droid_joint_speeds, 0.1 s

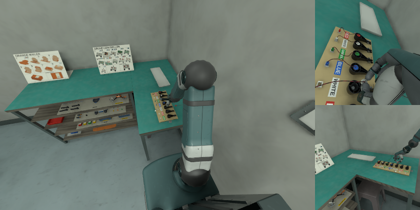R joints 11 30 121 -6 18, 578 -77 62, 4 18 -98, 90 -43 -4, 2, tips 17 33 107, 19 57 108, 7 44 65. Torso joints 618. Base. Head -14 49. Camera 15 154 746, 64 -16 -75, -25 -97 0

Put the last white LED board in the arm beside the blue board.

[0.00, 0.00, 0.00, 0.00, 0.00, 1.00, 0.000, 0.000, 0.000, 0.000, 0.000, 0.000, 0.000, 0.000, 0.000, 0.000, 0.000, 0.000, 0.00, 0.00, 0.00]
